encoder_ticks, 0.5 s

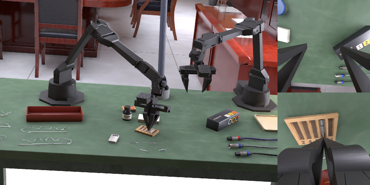R joints 52 33 81 -20 61 98, 420 -109 26, 30 -12 -95, 58 81 8, 0. L joints 58 18 80 1 84 59, 289 97 149, -3 3 -100, -3 100 3, 66. Camera 2090 -406 828, -92 13 -36, 11 99 8
2641,2429,2973,1815,2747,3164,0,2708,2253,2959,2057,3008,2724,66

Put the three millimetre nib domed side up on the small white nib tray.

2646,2425,2996,1796,2718,3185,0,2708,2253,2960,2057,3008,2724,66
